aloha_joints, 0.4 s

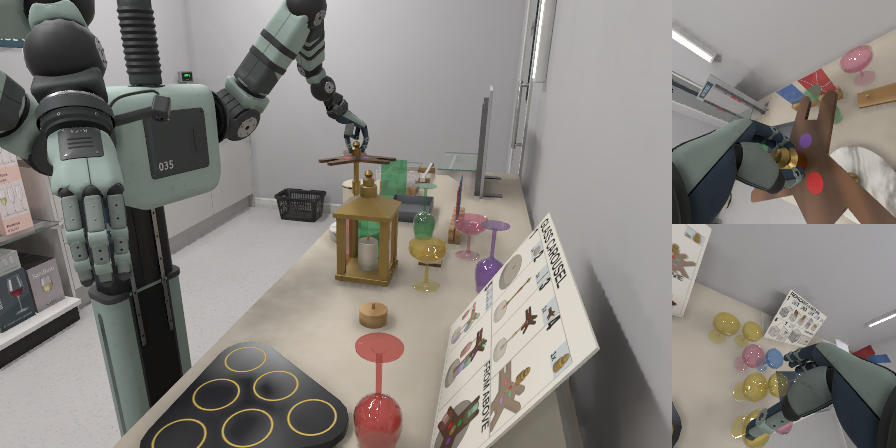R joints 158 50 37 111 73 -1 -13, 487 -363 349, 0 0 -100, 87 -50 0, 81, tips 13 -10 103, 18 89 104, 3 90 105, -11 90 102. L joints 144 11 -95 133 -50 6 -8, 210 562 281, 0 0 -100, -50 -87 0, 23, tips 13 -22 104, 20 -57 105, 5 -58 106, -8 -35 48. Torso joints 816. Base. Camera 882 -578 513, -52 79 -33, 84 54 -1
[2.517, 0.192, -1.660, 2.314, -0.876, 0.099, -0.141, 0.28, 0.013, -0.022, 0.104, 0.020, -0.057, 0.105, 0.005, -0.058, 0.106, -0.008, -0.035, 0.048, 2.749, 0.868, 0.648, 1.930, 1.282, -0.019, -0.228, 1.00, 0.013, -0.010, 0.103, 0.018, 0.089, 0.104, 0.003, 0.090, 0.105, -0.011, 0.090, 0.102, 0.816, 0.000, 0.000, 0.000]

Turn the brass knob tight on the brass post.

[2.781, 0.498, -1.742, 2.003, -1.184, -0.303, -0.926, 0.09, 0.013, -0.033, 0.101, 0.019, -0.051, 0.104, 0.005, -0.052, 0.103, -0.009, -0.036, 0.047, 2.745, 0.865, 0.648, 1.926, 1.280, -0.018, -0.229, 1.00, 0.013, -0.010, 0.103, 0.018, 0.089, 0.104, 0.003, 0.090, 0.105, -0.011, 0.090, 0.102, 0.816, 0.000, 0.000, 0.000]
